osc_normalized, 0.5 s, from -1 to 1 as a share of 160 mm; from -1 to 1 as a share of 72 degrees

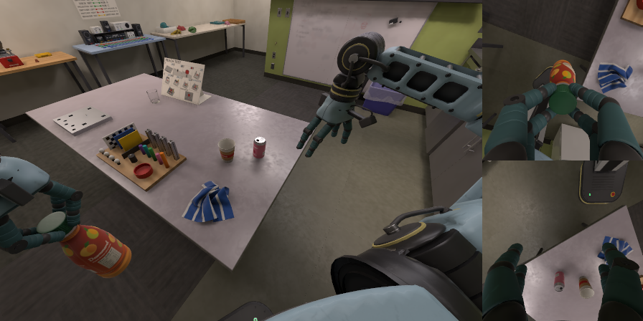R 374 -414 1115, 0 0 -100, 0 100 0, 112, tips 19 -66 131, 19 66 131, -19 66 131, -19 -66 131. L 376 187 1147, -1 0 -100, 74 -67 -1, 16, tips 19 16 130, 19 -16 130, -19 -12 130, -19 12 130. Base. Camera 127 -36 1425, 64 -31 -71, -43 -90 0

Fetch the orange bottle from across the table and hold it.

[-0.001, -0.004, -0.001, 0.000, 0.000, 0.000, -1.00, 0.000, 0.000, 0.000, 0.000, 0.000, 0.000, 0.000, 0.000, 0.000, 0.000, 0.000, 0.000, -0.001, -0.004, 0.001, 0.000, 0.000, 0.000, 0.99, 0.000, 0.000, 0.000, 0.000, 0.000, 0.000, 0.000, 0.000, 0.000, 0.000, 0.000, 0.000, 0.025, 0.034, -0.003]
